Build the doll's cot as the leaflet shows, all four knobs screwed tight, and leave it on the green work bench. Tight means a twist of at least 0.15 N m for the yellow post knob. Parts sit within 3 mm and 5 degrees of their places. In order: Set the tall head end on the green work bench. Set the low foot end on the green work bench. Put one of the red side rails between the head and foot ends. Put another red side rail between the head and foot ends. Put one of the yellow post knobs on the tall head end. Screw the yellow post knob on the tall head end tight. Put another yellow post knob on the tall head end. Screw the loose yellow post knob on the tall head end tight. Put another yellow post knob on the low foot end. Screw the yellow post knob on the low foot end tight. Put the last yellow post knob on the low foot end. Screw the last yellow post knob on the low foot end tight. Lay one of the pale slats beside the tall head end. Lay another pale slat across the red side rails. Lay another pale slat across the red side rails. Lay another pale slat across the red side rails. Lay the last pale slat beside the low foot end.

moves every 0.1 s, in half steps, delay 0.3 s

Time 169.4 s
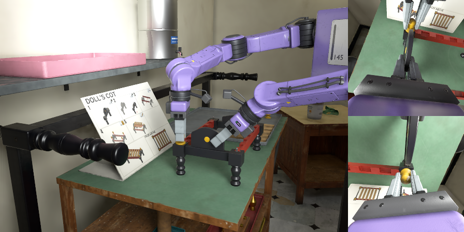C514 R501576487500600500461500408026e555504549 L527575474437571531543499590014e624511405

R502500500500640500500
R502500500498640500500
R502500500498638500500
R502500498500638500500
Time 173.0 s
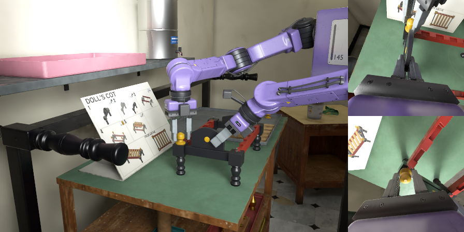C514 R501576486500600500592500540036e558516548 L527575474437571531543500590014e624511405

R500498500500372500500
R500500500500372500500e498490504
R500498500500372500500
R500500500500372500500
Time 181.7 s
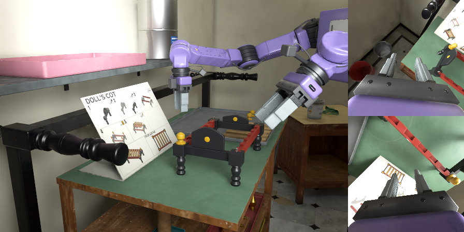C514 R502562534500600500540500408044e574515578 L547542417430571497495500600050e653491371

hold
R513494513500494500500
R525490534500488500500
R548488567500478500500
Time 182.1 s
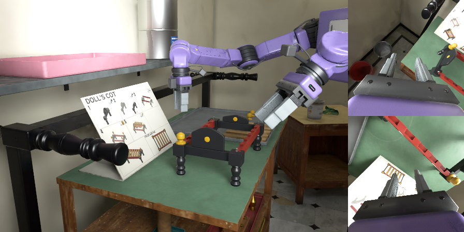C514 R502562534500600500540500409044e573514578 L547542417430571496495500600050e653491371

R568492592500470500504
R584500612500462498500
R590506618500458498500
R592512621500458498500e589474626
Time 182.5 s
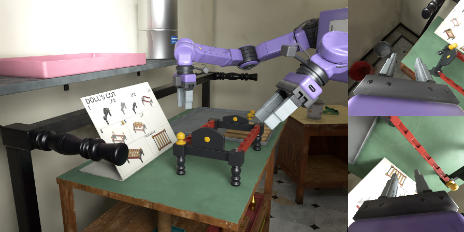C514 R508560542499600500549500413044e576515586 L547542417430571497495500600050e653491371

R594516619500458498500e598452621
R594518621500458498500e601438607
R594520621500458498500e606426594
R594520621500458498500
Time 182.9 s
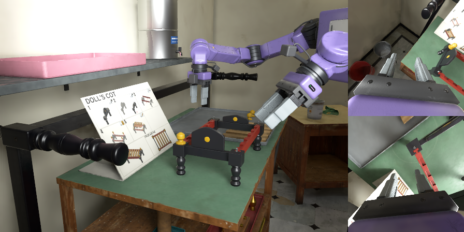C514 R526562566499600500572501431048e594512615 L547542417430571497495500600050e653491371

R594522621500458498500
R592524619500458498500
R592524619500458498500
R592524619500458498500
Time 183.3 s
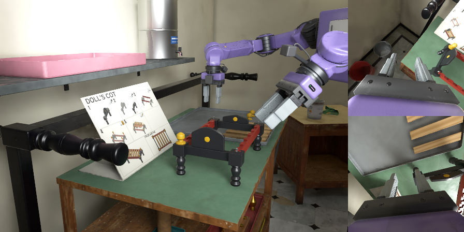C514 R543566588499600500588501452048e614497631 L547542417430571497495500600050e653491371

R590524620500460498500
R590526618500460498500e573426496
R590528618500460498500
R590528618500458500500
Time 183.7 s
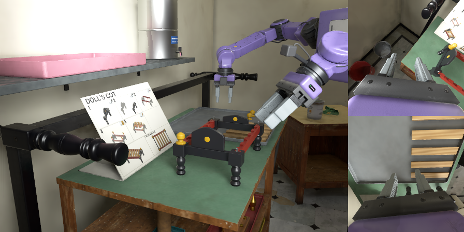C514 R560570610500600500598500478048e632481635 L547542417430571496495500600050e653491371

R590528618500458500500
R590530618500458500500
R590532616502460500500e531484493
R588534616502460500500e527490494
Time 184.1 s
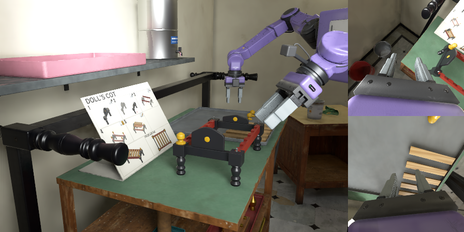C514 R576576632500600500600500504048e644471634 L547542417430571497495500600050e653491371

R588536616502460500500e522502498
R588538616500458500500e518518504
R584542612500460498500
R576544599500464498500
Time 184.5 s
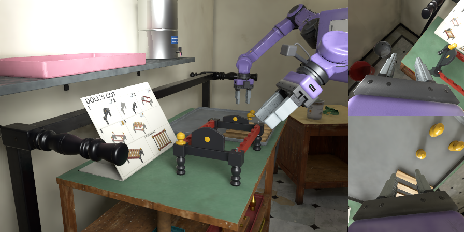C514 R592582654500600500596500530048e650470633 L547542417430571497495500600050e653491371

R563542582502470500500
R545534556502478500500
R527524535502486500500
R511512515
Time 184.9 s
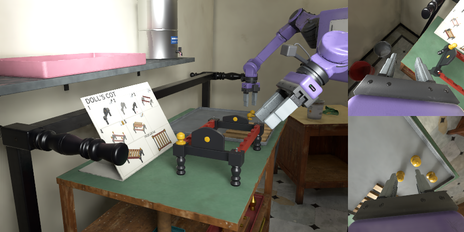C514 R607590673500600499586500551048e651476634 L547542417430571497495500600050e653491371

hold
R500500500
hold
hold
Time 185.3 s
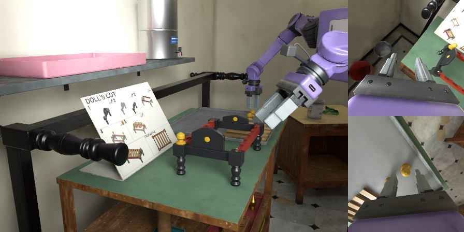C514 R610593677500600500583500556048e651479635 L547542417430571496495500600050e653491371

R500508500
R500518500
R500532498
R500540498
R500538498
R500526500
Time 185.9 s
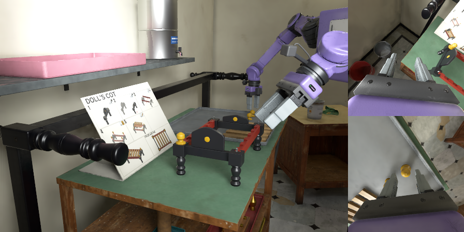C514 R610595678500600500583500556048e650481635 L547542417430571496495500600050e653491371

R500514500
hold
hold
hold
